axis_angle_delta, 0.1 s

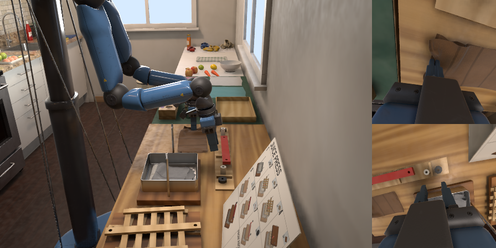R 471 -365 157, 21 -3 -98, -25 -97 -2, 37. L 472 117 15, 0 -6 -100, -15 -99 6, 2. Base. Camera 232 -1426 709, 12 91 -40, 99 -14 -3

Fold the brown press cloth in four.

right position: 0.1 0.0 0.0
left position: -0.1 0.0 0.1; rotation: 0.43 0.90 0.06 0.4; gripper: 0.0
base: 0.0 0.0 0.0
